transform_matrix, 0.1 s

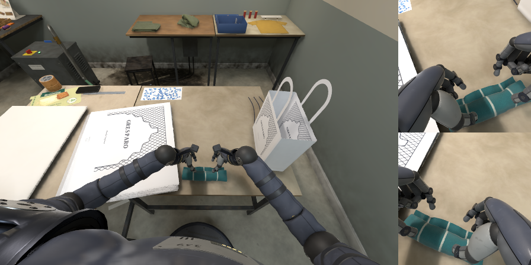R 440 7 81, -31 37 -88, 95 17 -26, 32, tips 14 15 124, 15 79 125, 6 44 74, -10 41 66, -22 40 59. L 423 95 81, -16 -45 -88, -95 -16 26, 32, tips 15 -14 124, 15 -79 126, 7 -43 74, -10 -40 66, -21 -39 59. Base. Camera 123 15 741, 59 12 -80, 19 -98 0
right matrix: -0.052 0.951 -0.306 0.440 0.911 0.171 0.375 0.007 0.408 -0.259 -0.875 0.081; gripper: 0.032; thumb: 0.014 0.015 0.124; index: 0.015 0.079 0.125; middle: 0.006 0.044 0.074; ring: -0.010 0.041 0.066; little: -0.022 0.040 0.059
left matrix: 0.261 -0.952 -0.158 0.423 -0.875 -0.164 -0.455 0.095 0.407 0.257 -0.876 0.081; gripper: 0.032; thumb: 0.015 -0.014 0.124; index: 0.015 -0.079 0.126; middle: 0.007 -0.043 0.074; ring: -0.010 -0.040 0.066; little: -0.021 -0.039 0.059
base: 0.000 0.000 0.000

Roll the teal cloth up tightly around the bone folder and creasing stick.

right matrix: -0.083 0.972 -0.219 0.436 0.904 0.166 0.393 0.005 0.419 -0.166 -0.893 0.078; gripper: 0.037; thumb: 0.014 0.009 0.124; index: 0.015 0.084 0.125; little: -0.021 0.040 0.058
left matrix: 0.225 -0.971 -0.082 0.418 -0.882 -0.168 -0.440 0.094 0.413 0.172 -0.894 0.077; gripper: 0.036; thumb: 0.015 -0.009 0.124; index: 0.015 -0.084 0.126; middle: 0.007 -0.043 0.075
